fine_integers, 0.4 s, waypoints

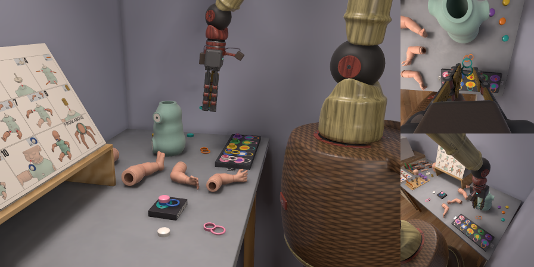R 386 -280 171, 9 -1 -100, -18 -98 -1, 32. Base. Camera 460 936 437, -3 -96 -29, -100 4 -1
38589,-27994,17080,-31238,2823,-1477,3157,0,0,0

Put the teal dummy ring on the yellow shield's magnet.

30151,-27613,8874,-31227,3632,-1860,2572,-9,-22,-1
